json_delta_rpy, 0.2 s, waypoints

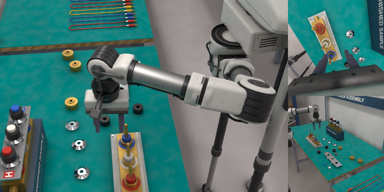R 659 161 177, 0 1 -100, 97 -24 0, 54. Base. Camera 747 893 959, -18 -72 -67, -97 25 0

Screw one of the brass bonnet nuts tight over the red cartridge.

{"arm": {"position": {"x": 14.8, "y": -51.1, "z": -12.0}, "rotation": {"roll": -0.7, "pitch": -0.3, "yaw": 17.5}, "grip": 0.60}, "base": {"forward": -0.1, "left": 0.2, "turn_left": 0.0}}
